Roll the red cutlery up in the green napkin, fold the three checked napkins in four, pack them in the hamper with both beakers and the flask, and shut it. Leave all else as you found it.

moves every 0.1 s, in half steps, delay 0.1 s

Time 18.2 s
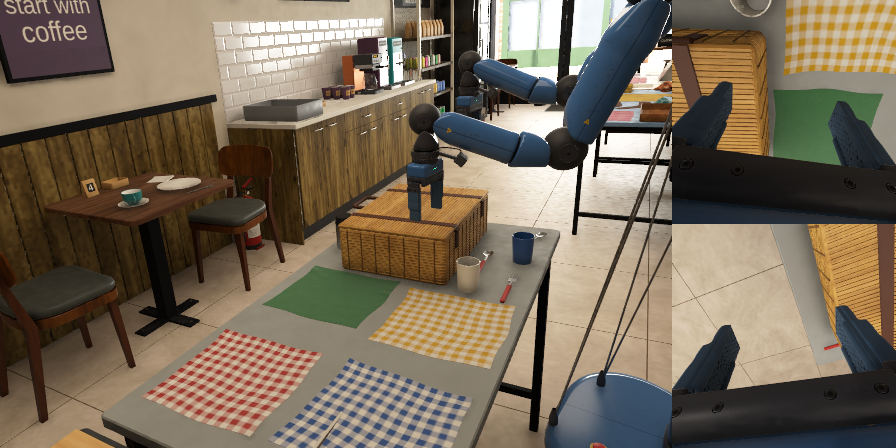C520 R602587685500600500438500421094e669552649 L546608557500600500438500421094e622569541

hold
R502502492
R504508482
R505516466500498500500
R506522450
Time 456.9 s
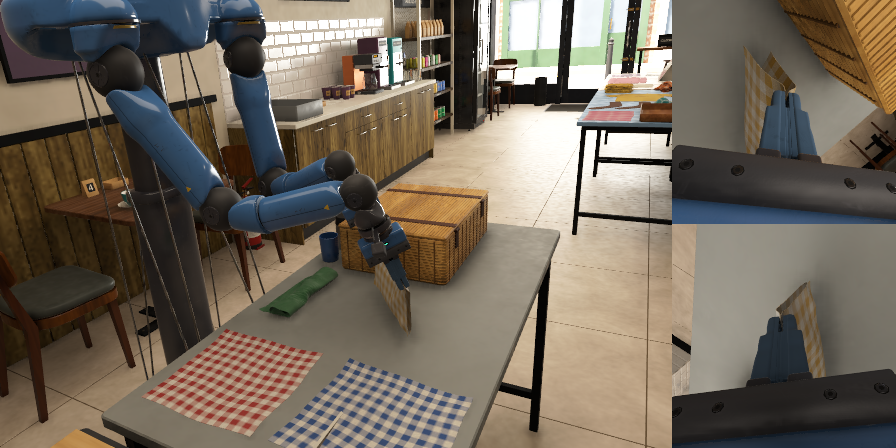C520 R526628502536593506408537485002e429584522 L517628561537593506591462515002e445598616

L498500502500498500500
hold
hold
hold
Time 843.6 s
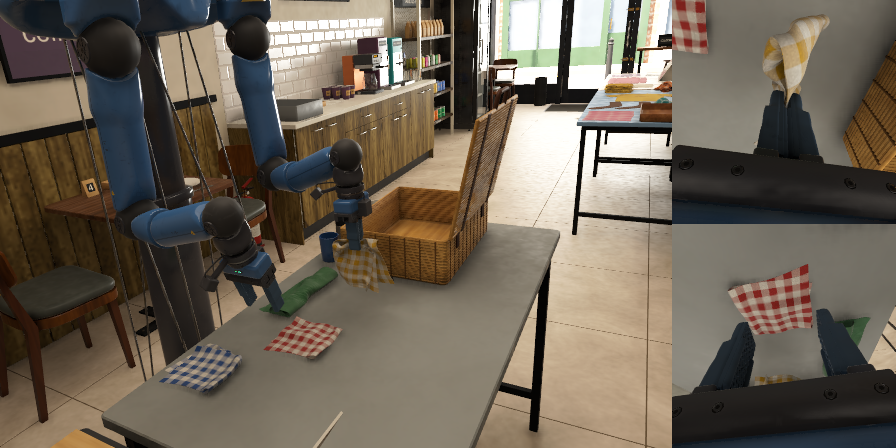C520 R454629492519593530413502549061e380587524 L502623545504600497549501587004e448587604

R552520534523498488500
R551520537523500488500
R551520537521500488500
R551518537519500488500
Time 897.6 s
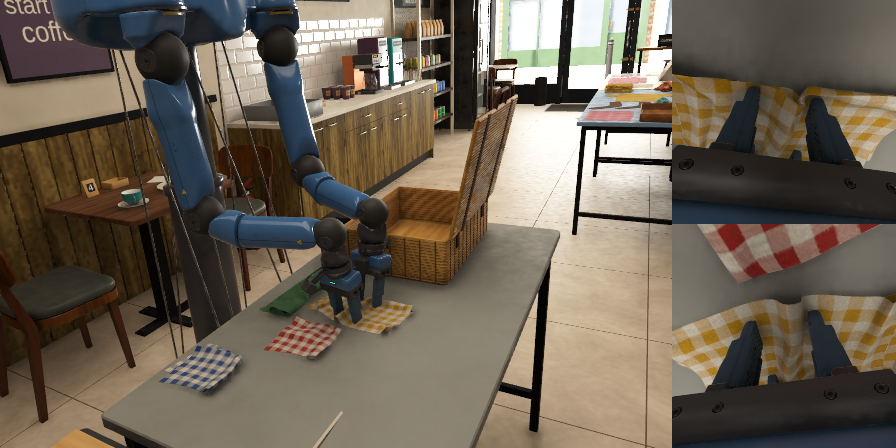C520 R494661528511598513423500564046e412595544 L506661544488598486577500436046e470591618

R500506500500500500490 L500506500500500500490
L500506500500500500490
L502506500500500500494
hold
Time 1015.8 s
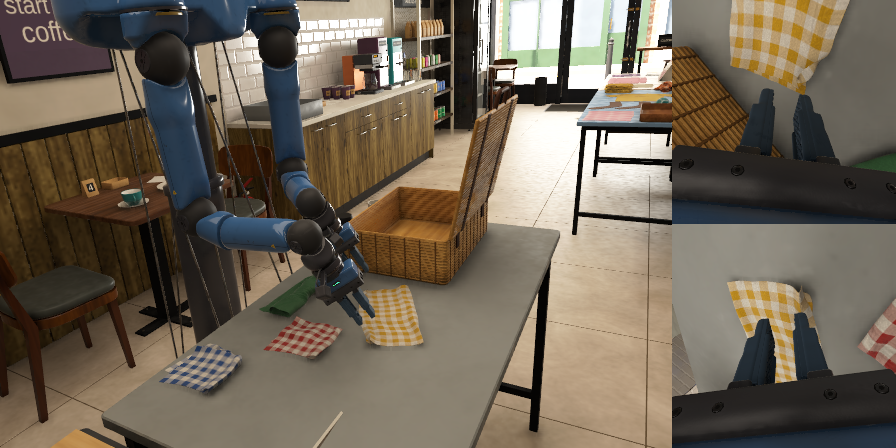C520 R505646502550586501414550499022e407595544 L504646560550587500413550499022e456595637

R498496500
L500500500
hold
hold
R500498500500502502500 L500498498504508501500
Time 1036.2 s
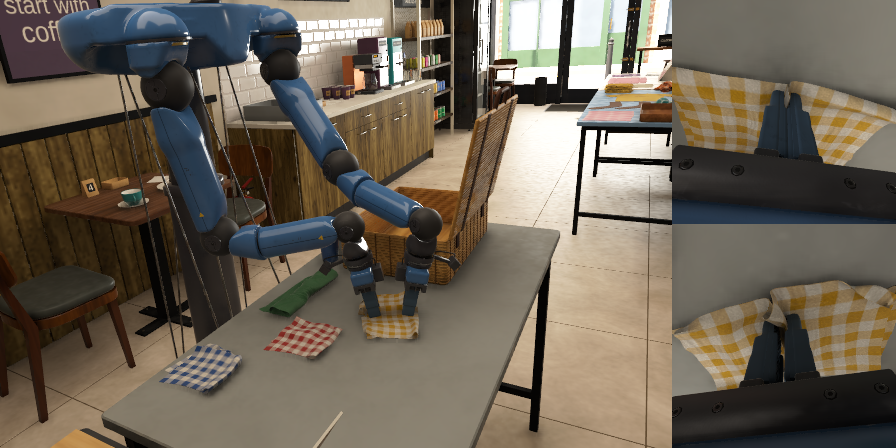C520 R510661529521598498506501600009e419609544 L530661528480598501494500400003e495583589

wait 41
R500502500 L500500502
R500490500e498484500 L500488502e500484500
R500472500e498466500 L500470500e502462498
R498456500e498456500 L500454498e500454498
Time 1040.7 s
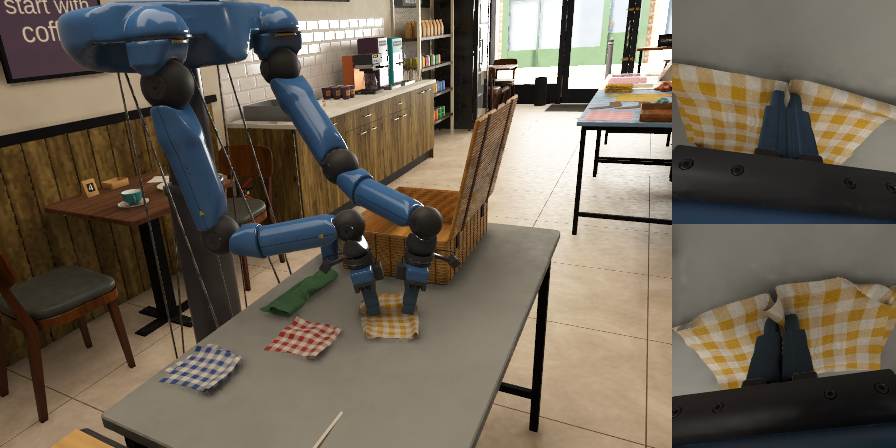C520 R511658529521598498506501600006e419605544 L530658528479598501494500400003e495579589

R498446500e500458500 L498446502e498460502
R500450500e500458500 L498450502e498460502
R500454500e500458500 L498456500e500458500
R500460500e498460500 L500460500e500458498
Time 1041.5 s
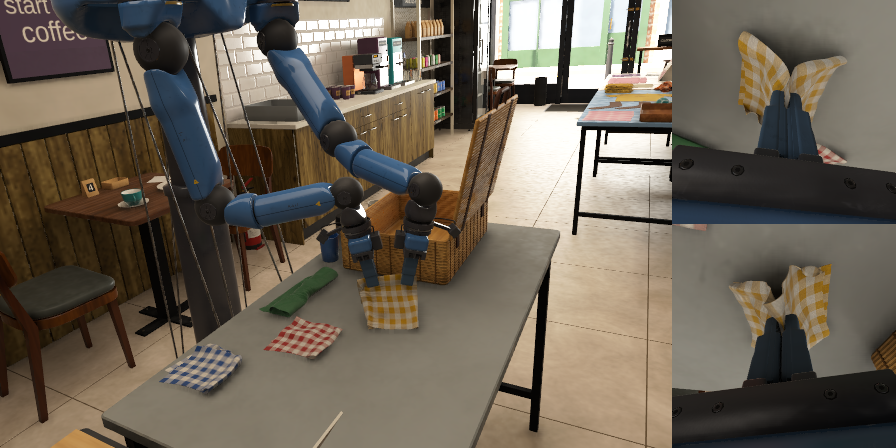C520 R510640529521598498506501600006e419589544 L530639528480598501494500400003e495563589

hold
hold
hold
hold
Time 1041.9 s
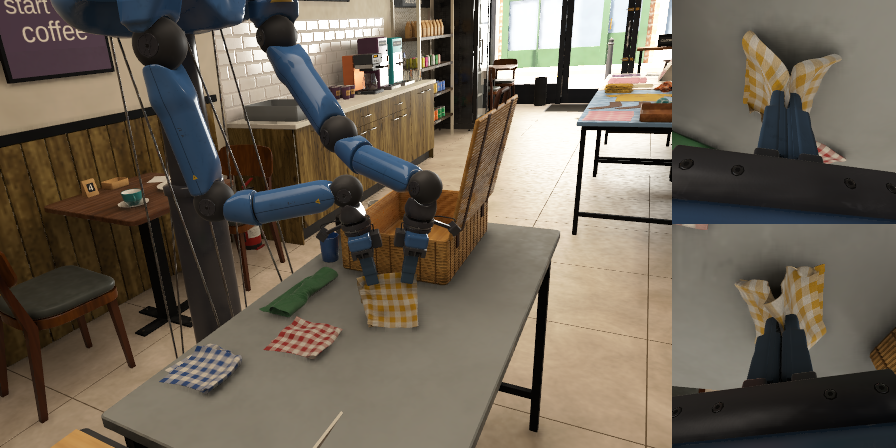C520 R510639529521598498506501600006e419586544 L530639528480598501494500400003e495560589

hold
R498488500500498500500 L500488502500498500500
R498476498500494500500 L499476504500496500500
R500472498500492500500 L499472504500494500500
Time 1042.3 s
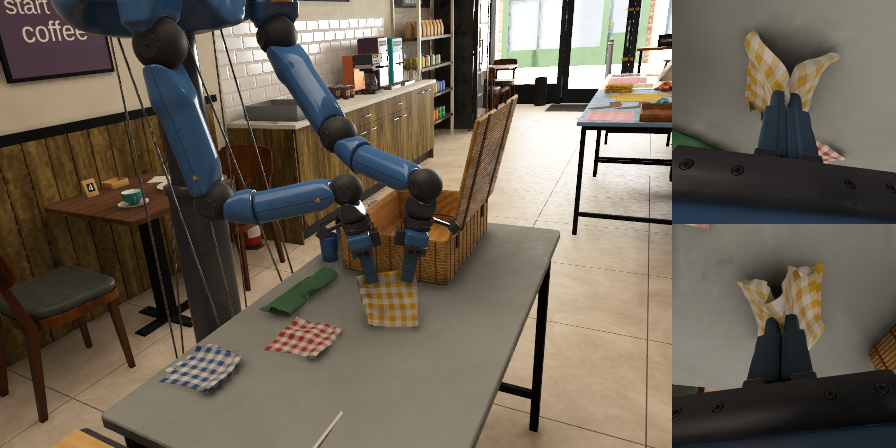C520 R510637529521598498505501600006e419586544 L530637528480598501495500400003e495560589

R501470496500492500500 L502470502498490500500
R504472493496486499500 L503470503496484499500
R506476489492478498500 L505474503492478498500
R509484486490474498500 L505482503490476498500
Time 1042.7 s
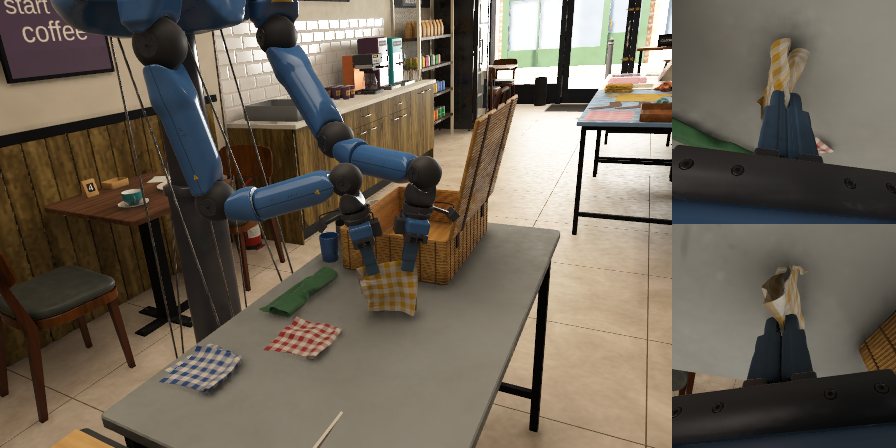C520 R511631528522598499495503600006e420586543 L530631529480598497505498400003e493564593

R510490484489474496500 L507490504488474498500
R510494484487474495500 L508494502488474498500
R509494486486474497500 L506494501488474498500
R511494486488474498500 L506494501488474498500
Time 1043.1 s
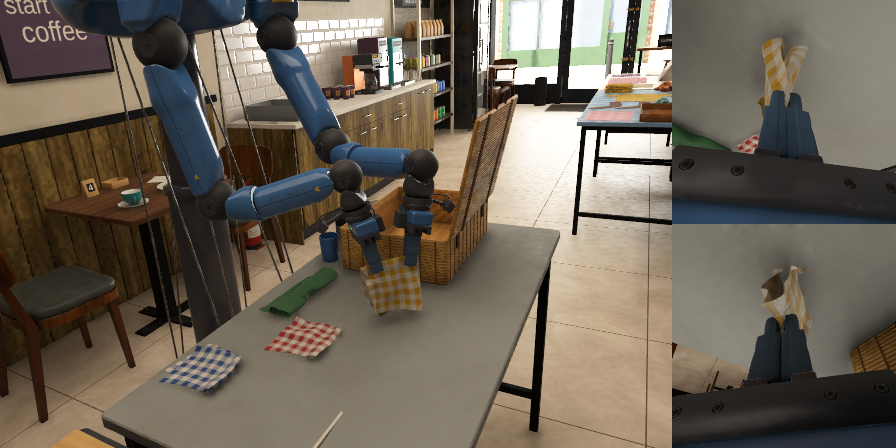C520 R513629524525597494476512596006e421586543 L532629529484598484525489404003e490570599

R514494484489474496500 L506494501489474496500
R514494484487474495500 L506496501487474493500
R512496484485474493500 L505498503487474493500
R511498486487474493500 L506498501485474493500
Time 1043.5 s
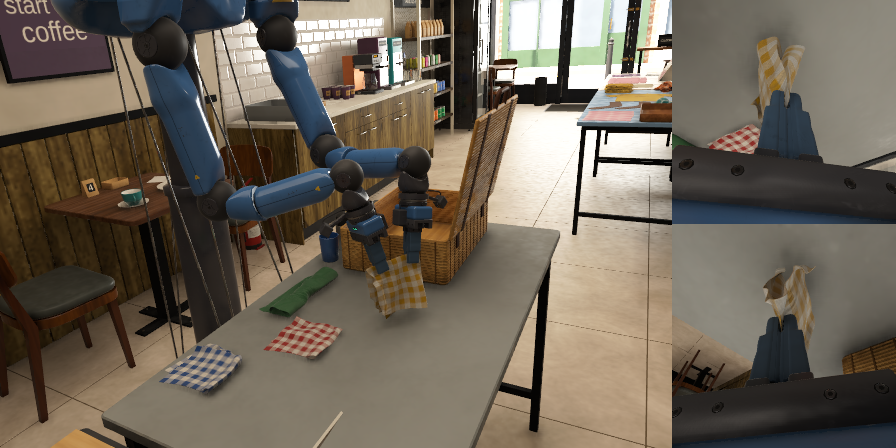C520 R516628521529595491457522588003e422586543 L533628530492596473543479412003e486575605

R513498486488476491500 L506498501485476493500
R513498486486476491500 L504498501486476491500
R513500486486476491500 L504500499486476489500
R513502486486478489500 L504502499486476489500
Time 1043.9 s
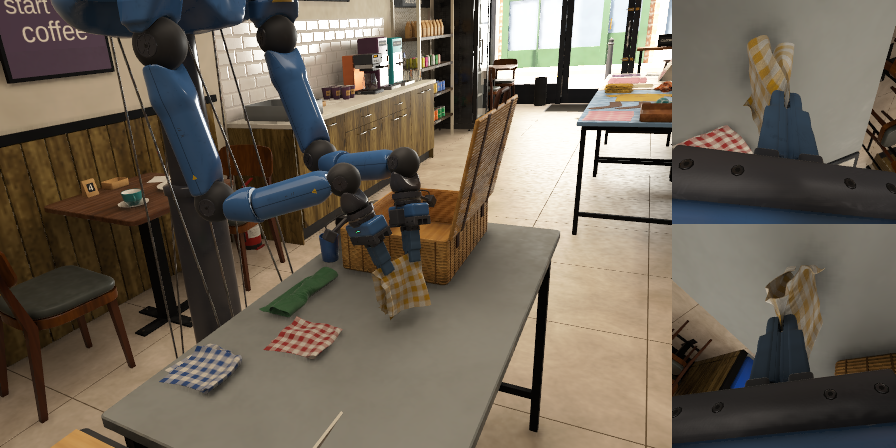C520 R519628518538592487443534575003e420586543 L534627530505592462557466425003e480579612

R513502488486478487500 L504502501486478489500
R515502489484478486500 L502502500486478487500
R515502489486478487500 L502502498486478487500
R512502490488482489500 L502502498488480489500
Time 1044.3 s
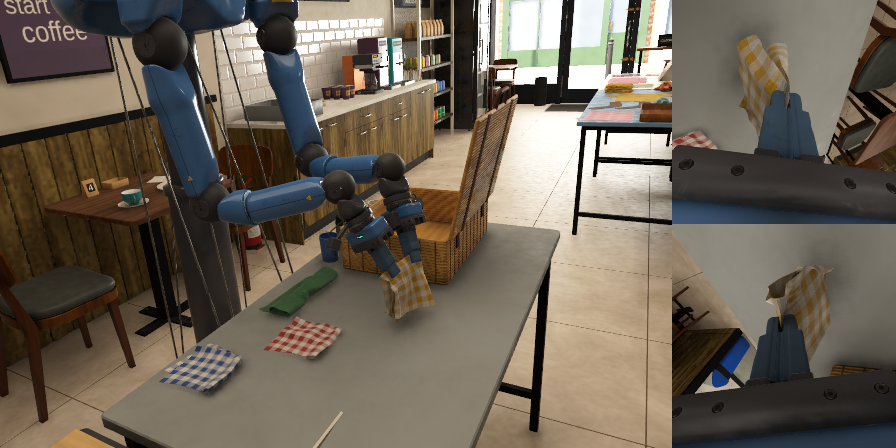C520 R522628515548586485435547560003e417587543 L535628530520587455565454440003e474583618

R510500492490486492500 L502502498491486492500
R505500495495492495500 L502502500495492495500
hold
hold
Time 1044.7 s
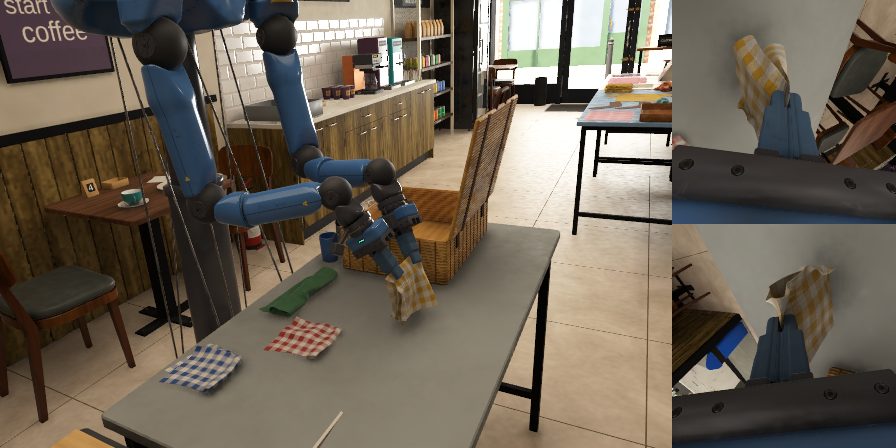C520 R524629514554583485433553551003e415587543 L536629530529583452568447449003e470584621

hold
hold
hold
hold
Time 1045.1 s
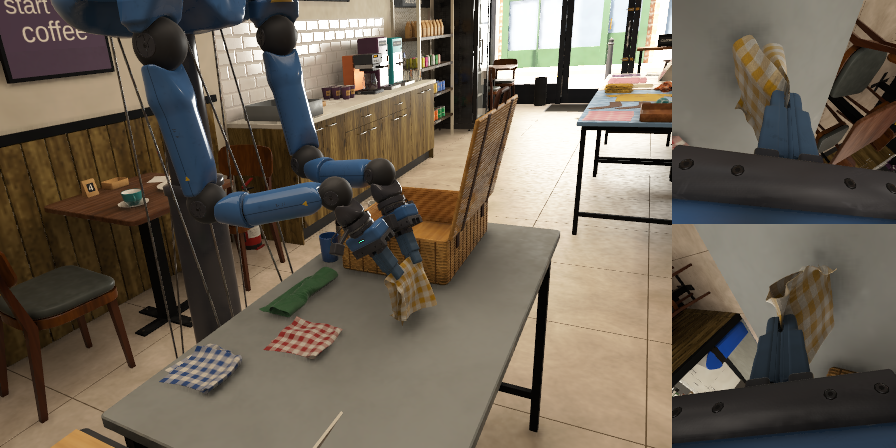C520 R524629514554583485433553552003e415587543 L536629530529583452568447449003e470584621

R498508502497496497500 L495510503499498496500
R495518503493494492500 L491520504495494493500
R491524504494494491500 L488524508493492492500
R491524504494492491500 L486522507492492490500
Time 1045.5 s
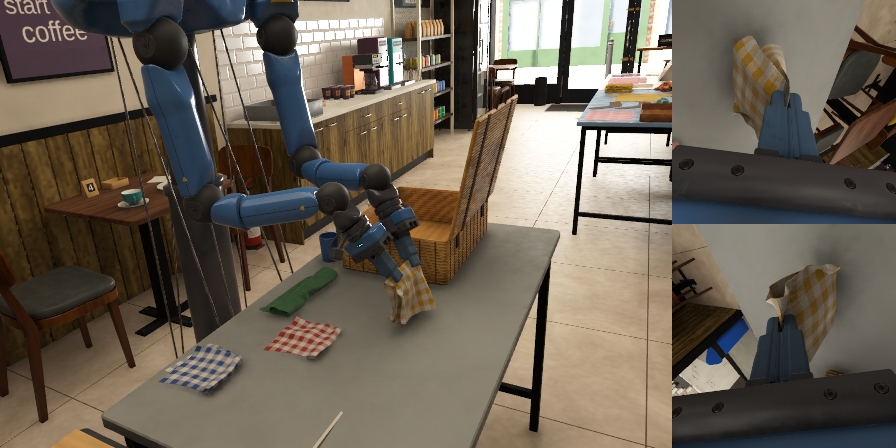C520 R523632514558580484434558547003e412587544 L534632530534580451567443453003e467585624

R486522507493492492500 L481520510494494491500
R481516510495494495500 L479516514495496493500
R477510513497496495500 L476512515497496495500
R474506515 L474508517
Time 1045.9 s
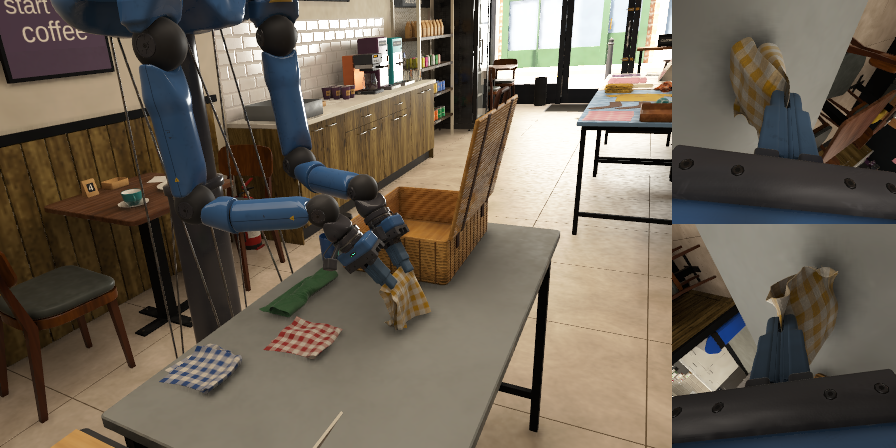C520 R520636516562577484434562542003e407588545 L530636533540577449566438457003e464587628

R474506517 L474504517500498500500
R474506515498498498500 L472504517500498500500
R474506515 L472506515498498498500
R474506515 L474508515498498498500
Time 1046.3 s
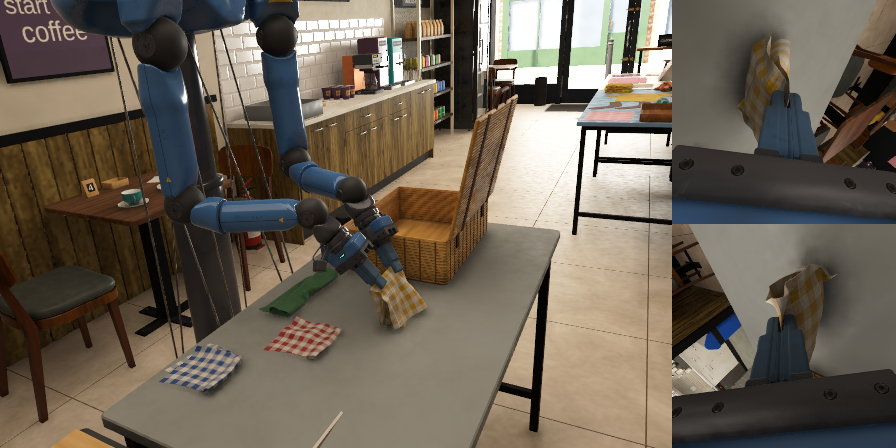C520 R514637519564575484435564541003e400588547 L524637536541576450566437459003e460587633

R474508515500498500500 L474506515
R476510515498498498500 L474508515
R477510513 L474512515500498500500
R477512513 L477512513
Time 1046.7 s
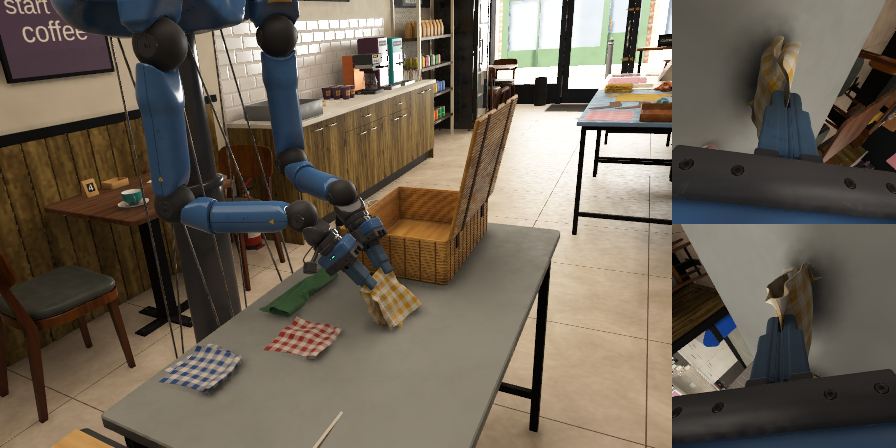C520 R509639523565575485435565540003e394587548 L519639540543575450566436460003e456588639

R477512512 L479512514
R479514512 L479514514
R481514512 L481512512
R484510509 L483510511
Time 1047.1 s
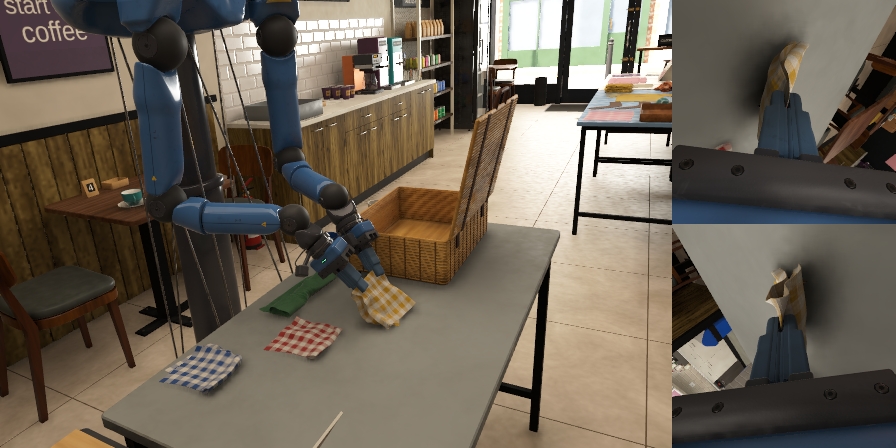C520 R504642526565574485435565540003e389587549 L514642543543575450566436460003e454588643

R491504504 L491506504
hold
L500500500
R500500500
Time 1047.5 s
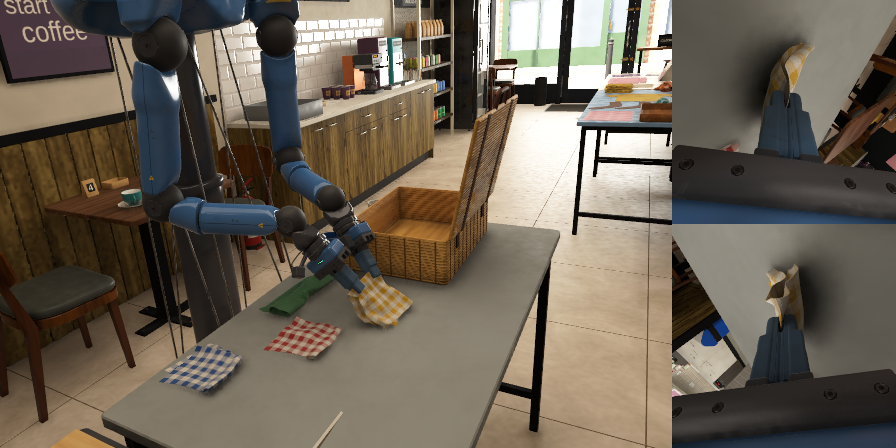C520 R502643527565574485435565540003e386586549 L512643543543575450566436460003e454588644

R498502502 L500500502
R493508505500498500500 L493506505
R486514507 L486514509
R481518510 L481518510
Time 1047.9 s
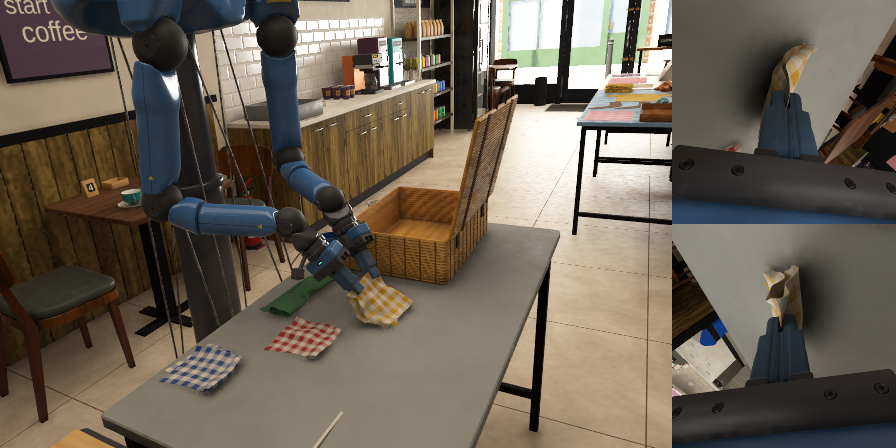C520 R501644527565574485435565540003e386586549 L511644544543575450566436460003e453588645

R481520510 L479520512498498500500
R479520510500498500500 L479520512
R479520512 L479520510
R481520510 L479520510
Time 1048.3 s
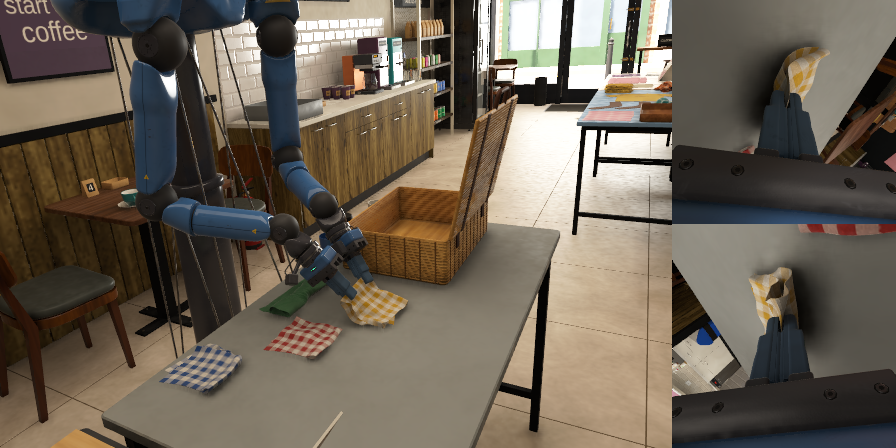C520 R497649530565574486434565539003e382585550 L507649547544575450566436461003e452587648

R482520508 L479520510
R481518510 L483518511500498500500
R483516511 L483516511
R486516509 L484516509
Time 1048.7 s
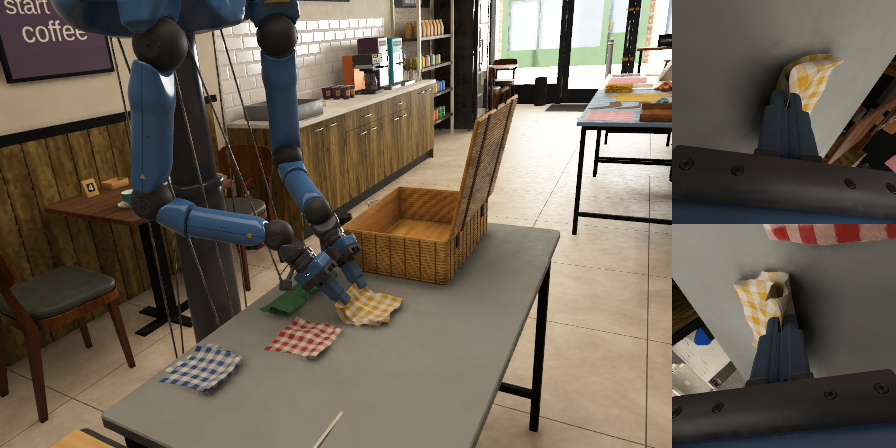C520 R493654532565575486434565539003e379584549 L502653549544575450566436462003e452587651

R486516507 L486516509
R486516507 L486516507
R486516507 L486516507
R486514507 L486514507
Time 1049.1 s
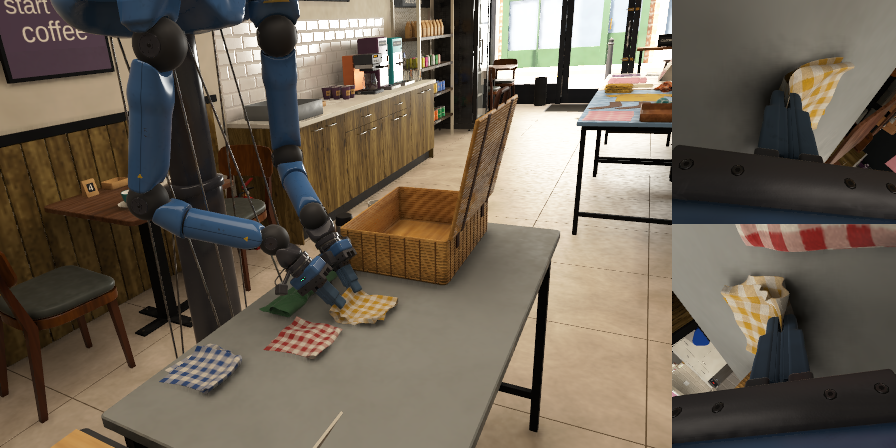C520 R490657534565575486434565539003e378584549 L499657551544575450566436462003e452587652

R489512506 L489512506
R493508503 L493506503
L498502502
hold
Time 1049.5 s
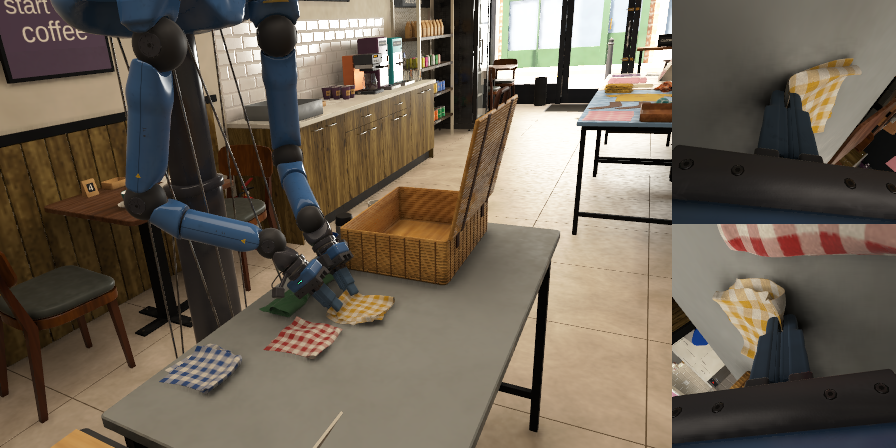C520 R488659535565574486435565539003e376584548 L497659552544575450566436462003e452587653

hold
R502498498500498502509 L504496499500500500509
R505494497500500502519 L507492497500500500519
R507492495 L507490495
R507492495500500500500 L507490495
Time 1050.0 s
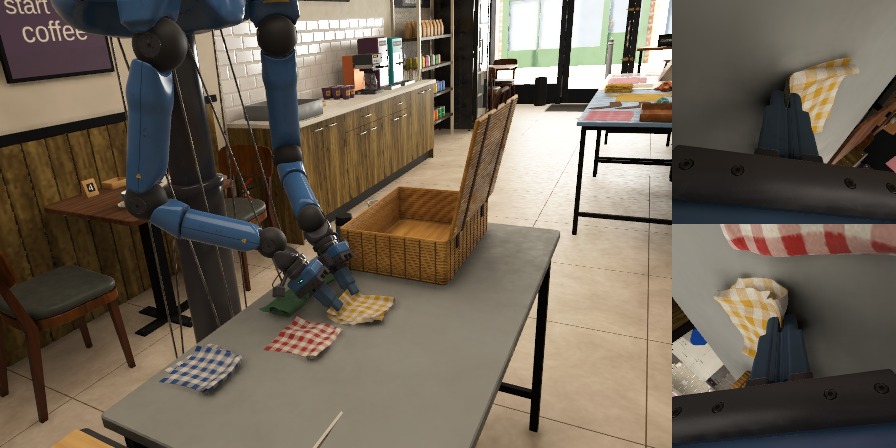C520 R488658534565575486434565539004e377584549 L498658551544575450566436462003e452587653

R502488498 L502490498
R496486501 L497488505
R487480503 L489480512
R481474504 L486474516
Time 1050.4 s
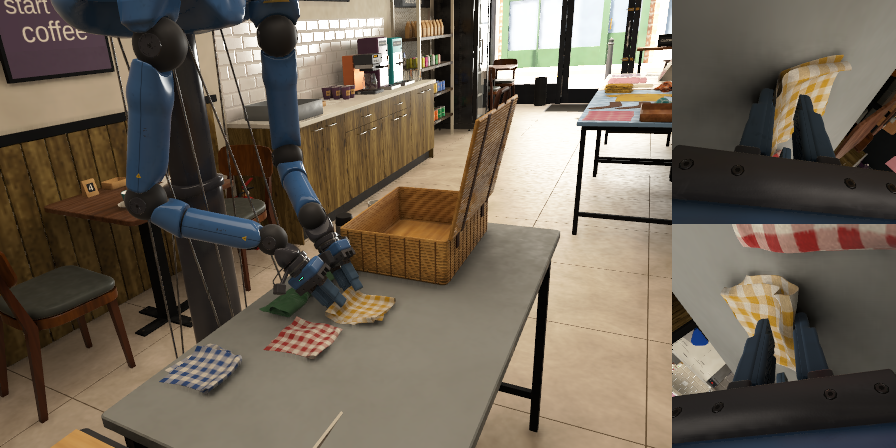C520 R489656534565575486434565538022e376584549 L499656551544575450566436462022e452587654

R476470505 L485470515
R478468506 L484470517
R483476505 L487474514
R487482501 L492482509
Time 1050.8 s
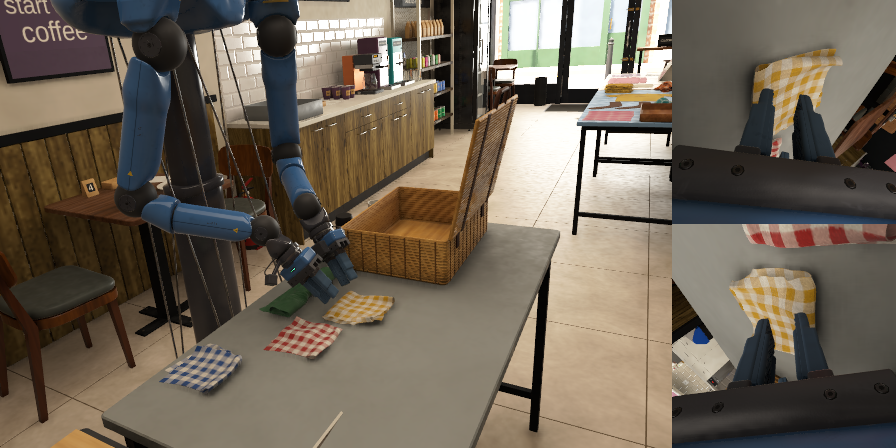C520 R484650535565575486434565539022e370582549 L495650555544575450566436462022e451586659

R494490501 L497490503
hold
hold
R496496489502502502500 L500498498501492504500
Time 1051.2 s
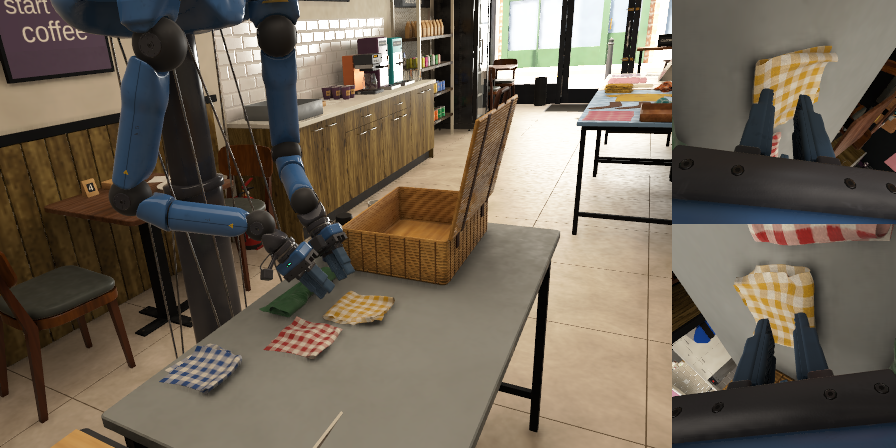C520 R482647535565575486434565539022e368581549 L494647556544575450566436462022e450585661

R493490476503504507503 L501496494502484509500
R488484461506508511500 L500492490501478513500
R484480448507512516505 L500492490501472516503
R481476435508514520500 L501492488500470518500
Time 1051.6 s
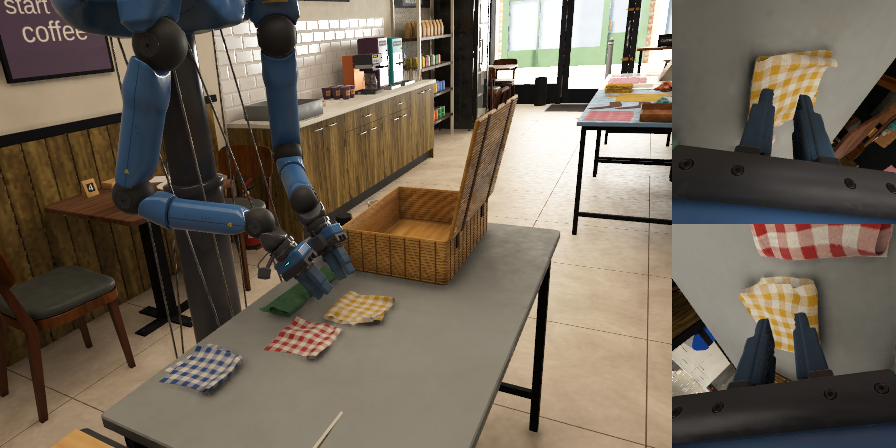C520 R481645530561578486432560542022e369581553 L494646555544578456574440469022e452586658

R478472428510514522506 L501492488502472519504
R475472425510514522500 L501492488502472519500
R473474425508516522500 L501492488503470517500
R467478425506516520500 L498492489503470517500
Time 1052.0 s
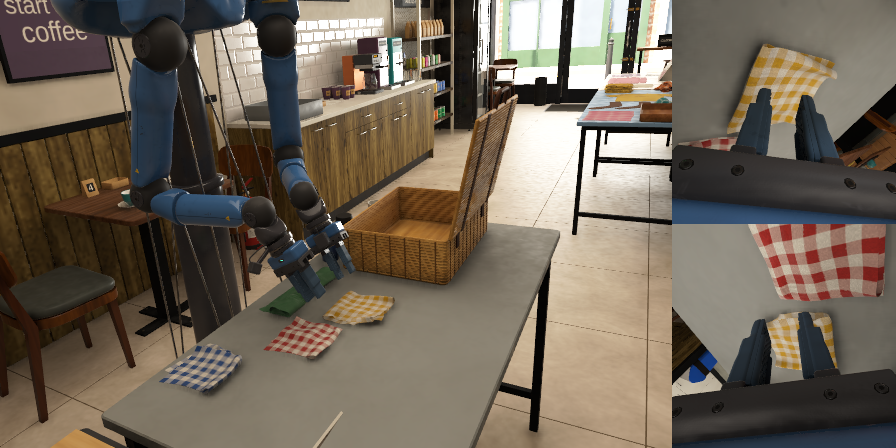C520 R476639515546588486429546553029e377583559 L494644552542584466587452486026e453587650

R460484426507516516500 L498490489500472518500
R456488427505516513500 L500490490500472518500
R454490429504514511500 L498492489501472516503
R454492429504514511500 L498494489501470515500
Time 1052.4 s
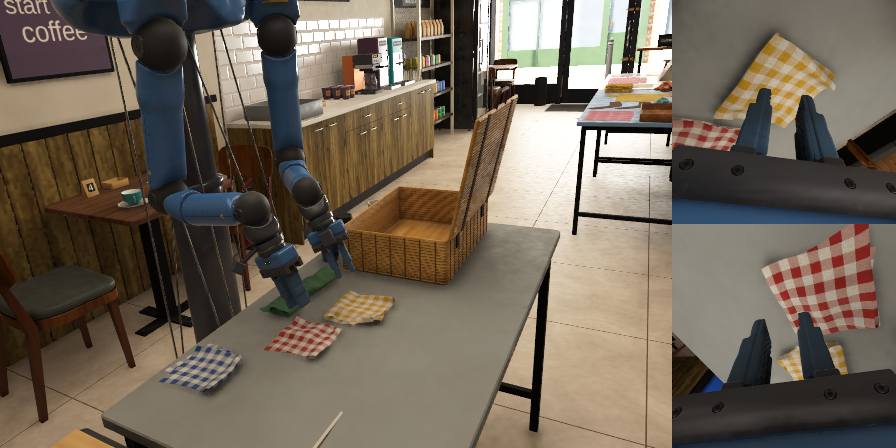C520 R467636499534593486431534564029e388585560 L494642550536590476593464507026e455588642

R452494428504516511500 L500494490501470515504
R452492427504516511500 L500494490499470514500
R454492427504516511500 L500494492497468514505
R454492429504516511500 L499496494497468514500
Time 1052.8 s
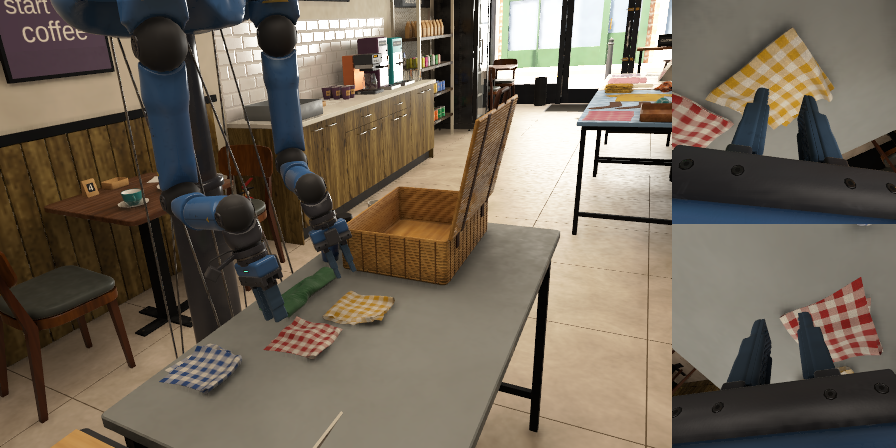C520 R456633481524596487437526573029e398587554 L494641548530594484592476531031e457587634

R453492431504514511500 L499498494498470512500
R453492431504514509500 L501496494496468509500
R455492431504514509500 L501498496496468509503
R460492438502514509500 L501500496496468509500
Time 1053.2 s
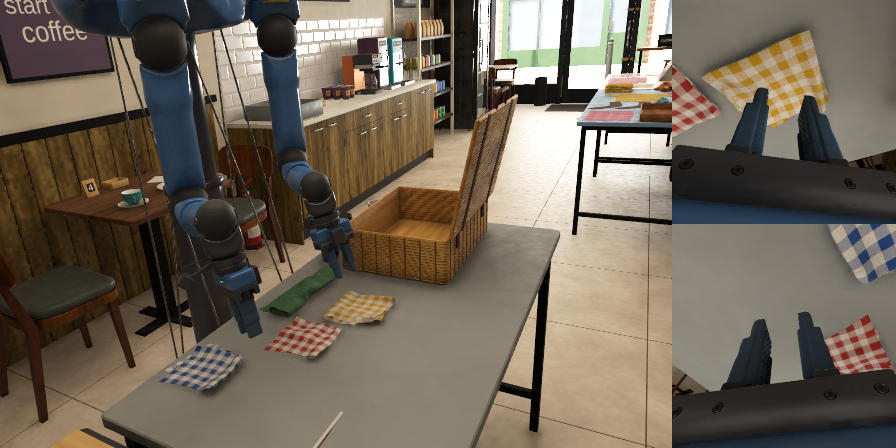C520 R447632468517598488443520580029e403588546 L494640546526596488585484551031e458587631

R466492450502510509500 L501498496496468507500
R475494464503508507500 L500498498496468507500
R485496476501506504500 L500500498496468507500
R492498488 L500500498494468507500
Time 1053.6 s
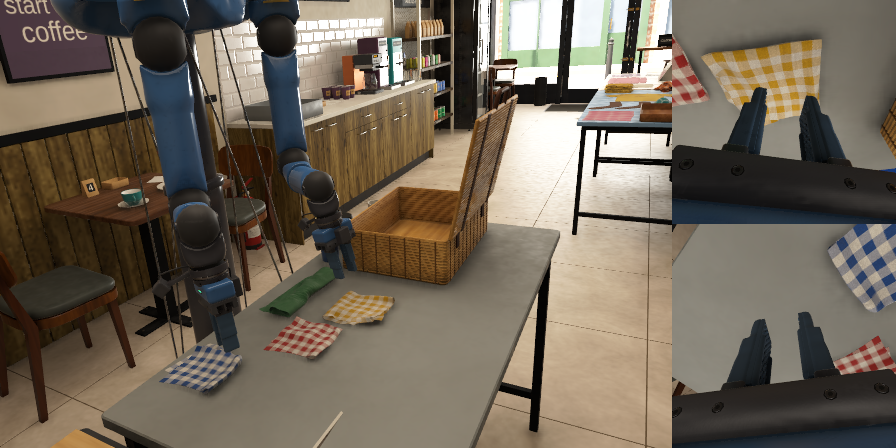C520 R438631456510599490450514585029e407587536 L494640545521597491568492573034e459587627

L500500498494470507503
L500500498497482505500
L500498500500494502500
hold
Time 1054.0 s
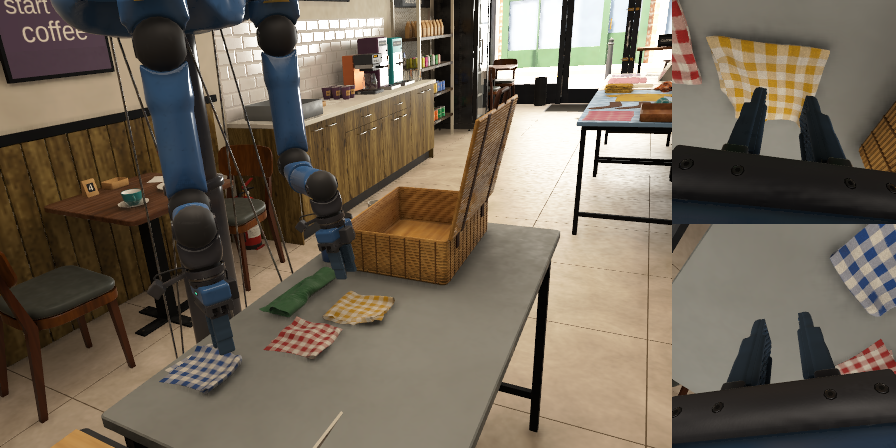C520 R438630455509599489450514585029e407587535 L494640545519598492554496584034e460586626

L500500500
hold
hold
L500500498497486503500
L500500498496472507500
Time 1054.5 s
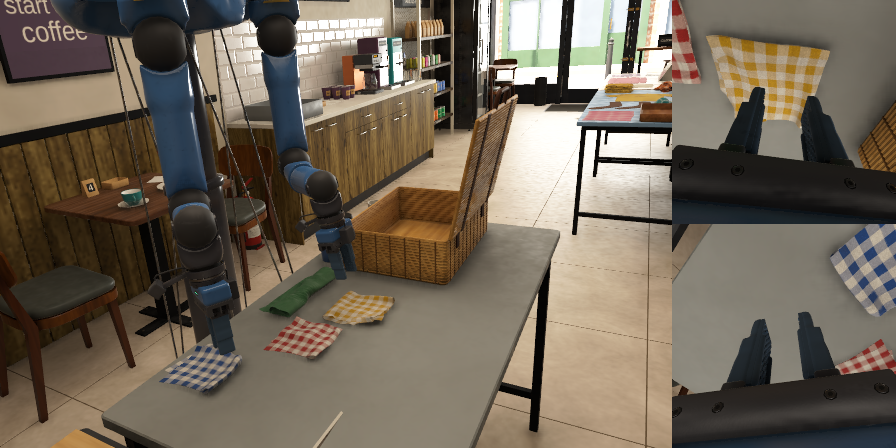C520 R438630455509599489450514585029e407587535 L494640545519598492554496584037e460586626

L501500496496468507500
L501500496497466505503
L499500496497466505500
L498502498494468507500
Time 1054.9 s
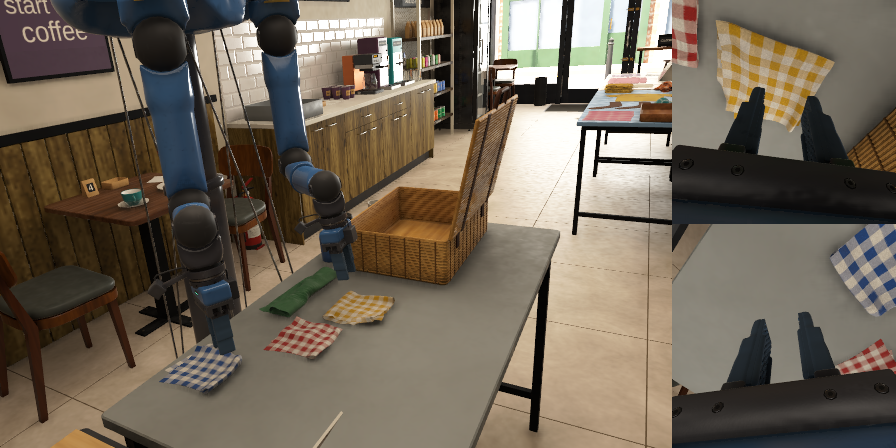C520 R438630455509599489450514585029e407587535 L495641544516599494533501594037e461586624

L498504500495468505500
L498504500497466505504
L497504497497466505500
L497506497497468503500
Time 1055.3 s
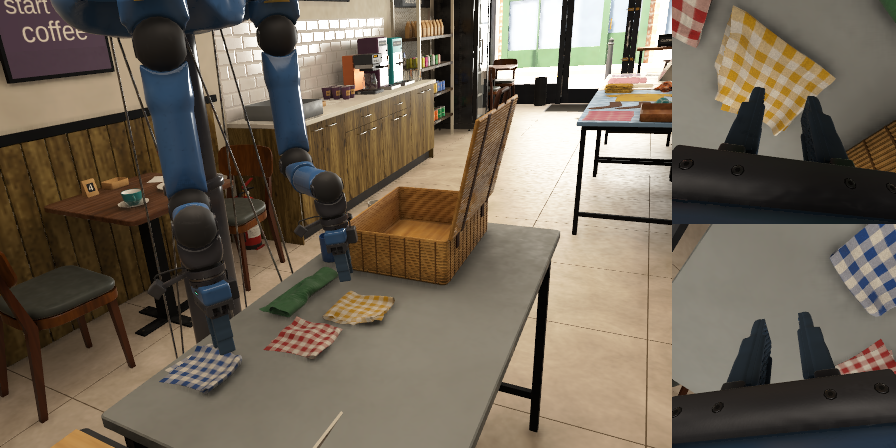C520 R438630455509599489450514585029e407587535 L494641544513599494508505600037e461586623

L497506497497468503500
L496506499497466503500
L496508499497466503500
L496508499497466503500
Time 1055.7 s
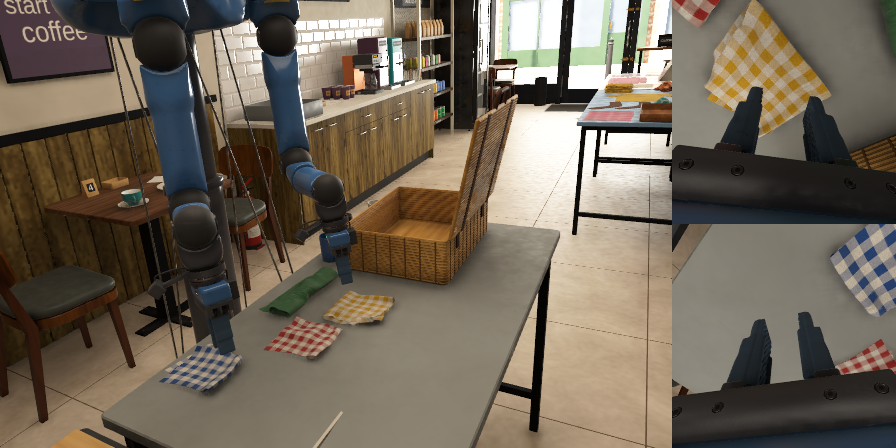C520 R438630455509599489450514585029e407587535 L494643543511599495482507598041e461586622

L496506499497466503503
L496508499497468503500
L494508499497468503500
L494508499497466503500
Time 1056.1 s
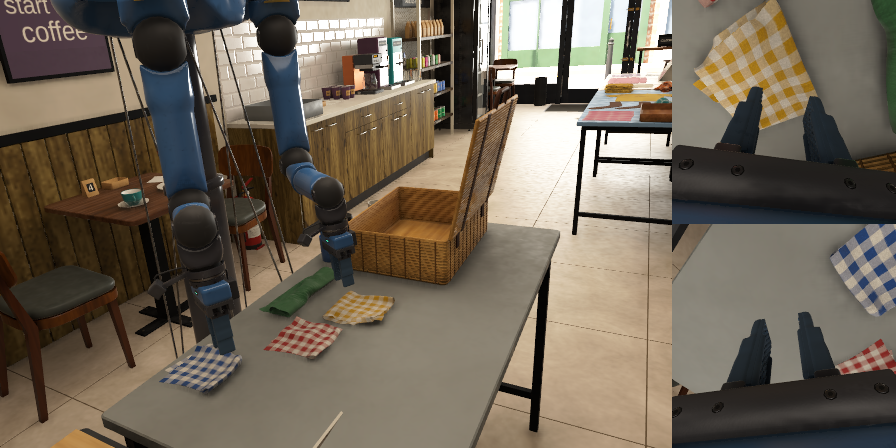C520 R438630455509599489450514585029e407587535 L493645543510599496457508590041e462585621

L496508499497466503500
L496508499497468503500
L496508499499468504500
L496508499499466504500
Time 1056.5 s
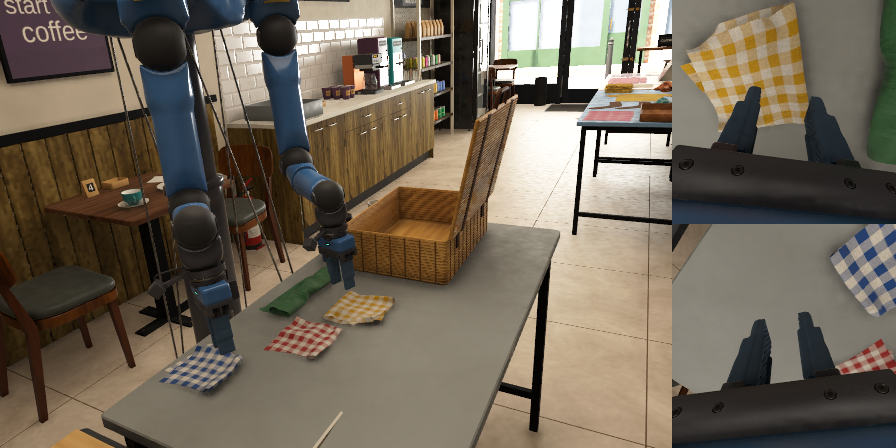C520 R438630455509599489450514585029e407587535 L492647543508600496435508576044e462585621

L496508499498466502500
L494508499498468502500
L496506499497474503500
L498504500498480502500
